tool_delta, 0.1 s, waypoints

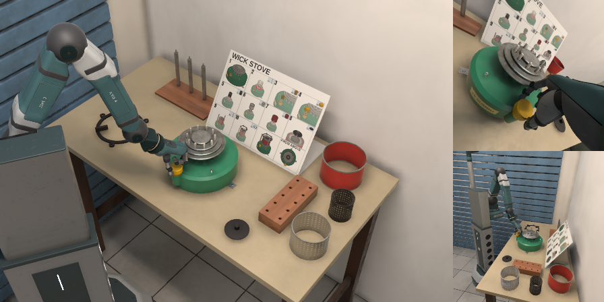R -165 1323 1274, 0 100 0, 95 -1 30, 15, tips -5 25 124, 33 67 125, 6 44 71. Base. Camera 1427, 0 70 71, 100 0 0

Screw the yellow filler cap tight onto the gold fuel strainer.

R501500500500499500485t509513500i495489498m500500500 B500500500
